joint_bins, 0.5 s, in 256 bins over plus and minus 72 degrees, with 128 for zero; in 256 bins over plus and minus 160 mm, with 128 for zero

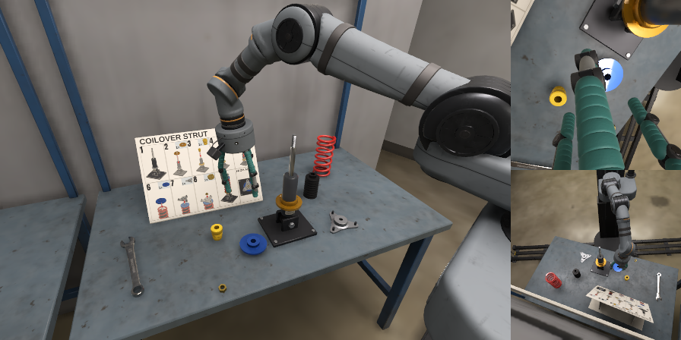R joints 9 -17 65 66 -25 65 30, 664 10 192, -8 -11 -99, -57 -81 14, 86. Torso joints 859. Base. Camera 152 423 646, 64 -57 -52, -66 -75 0

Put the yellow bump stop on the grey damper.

118 132 141 103 138 132 125 171 128 128 128 128
